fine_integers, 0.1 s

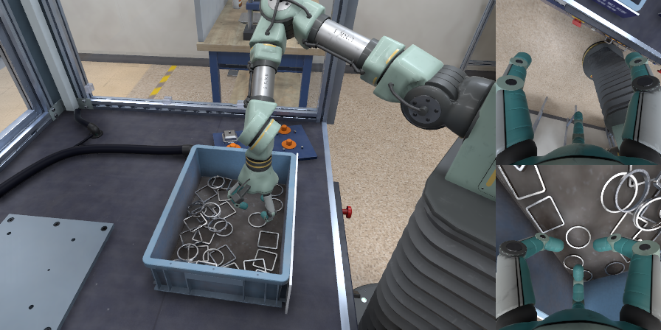R 267 -470 63, 0 0 -100, -33 -95 -1, 48, tips 0 -32 133, 28 16 133, -28 16 133. L 481 108 378, 0 0 -100, 0 -100 0, 142, tips 0 82 147, 71 -41 147, -71 -41 147. Base. Camera 702 -100 703, -55 -51 -65, -68 74 0
26664,-47009,6253,-30927,5191,-60,4818,0,-3213,13262,2790,1603,13308,-2763,1605,13270,48092,10769,37761,-31406,-27,38,14210,0,8201,14657,7108,-4107,14653,-7108,-4106,14653,0,0,0

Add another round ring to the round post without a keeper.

26717,-47022,5196,-30851,5595,-40,4827,0,-3135,13255,2803,1603,13300,-2690,1541,13297,48099,10779,37754,-31408,-24,40,14210,0,8201,14657,7108,-4107,14653,-7108,-4106,14653,-1,0,-1
